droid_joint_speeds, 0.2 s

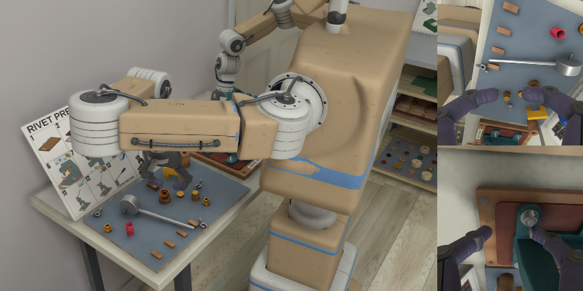R joints 85 38 -113 86 -52 5 -32, 417 -258 51, 3 24 -97, -99 16 1, 47, tips 0 -31 146, 0 33 147. L joints 98 39 -102 125 -71 -1 5, 322 199 166, 3 -17 -98, 98 18 0, 25, tips 0 21 130, 0 -21 131. Torso joints 560. Base. Camera -170 881 853, 38 -74 -56, -89 -46 0

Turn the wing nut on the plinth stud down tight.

[0.00, 0.02, 0.01, 0.06, -0.01, -0.03, 0.02, 0.75, 0.000, 0.000, 0.000, 0.000, 0.000, 0.000, 0.00, 0.00, 0.00, 0.00, 0.00, 0.00, 0.00, 0.80, 0.000, 0.000, 0.000, 0.000, 0.000, 0.000, 0.000, 0.000, 0.000, 0.00]
